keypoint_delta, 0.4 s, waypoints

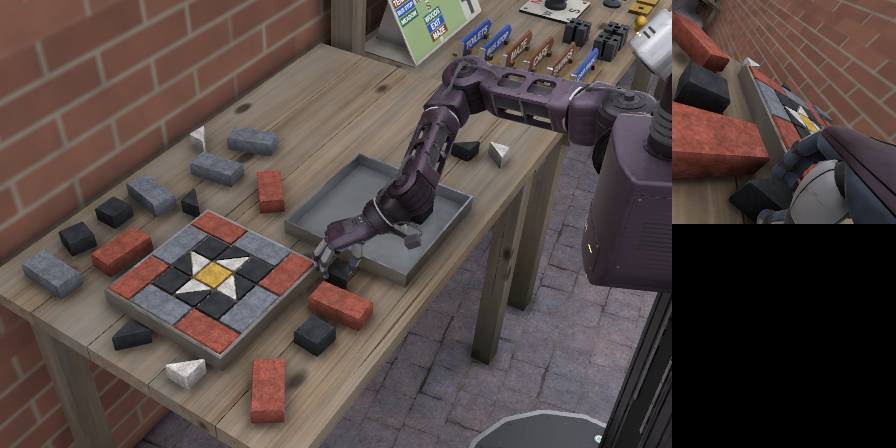R -2 973 1002, -25 97 -5, -94 -26 -22, 27, tips 13 18 104, 20 57 105, 5 58 105, -8 34 56, -18 33 50. Base. Camera 1002, 0 65 76, 100 0 0

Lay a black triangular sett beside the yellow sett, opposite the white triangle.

R503500501484496497516504504t501515497i499493498m500494498r500500497l501500498
